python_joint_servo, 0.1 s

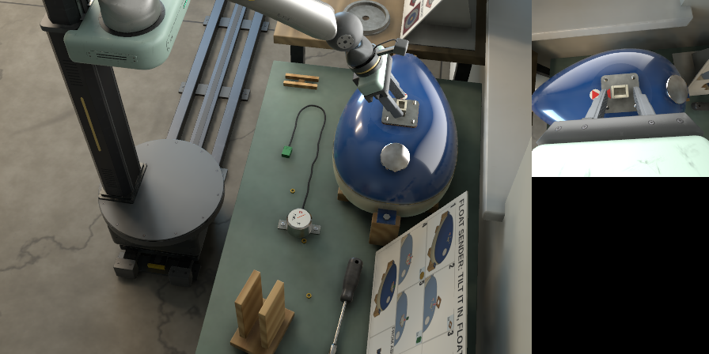R joints 52 53 48 87 -54 26 15, 711 -217 237, 56 0 -83, 1 -100 0, 46. Torso joints 583. Camera 680 -1315 1399, -14 59 -80, 98 19 -4
arm.servo_j([0.906, 0.933, 0.843, 1.520, -0.941, 0.454, 0.261])
arm.gripper.move(0.046)
torso.move(0.583)

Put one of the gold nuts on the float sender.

arm.servo_j([0.946, 0.853, 0.825, 1.617, -0.929, 0.413, 0.311])
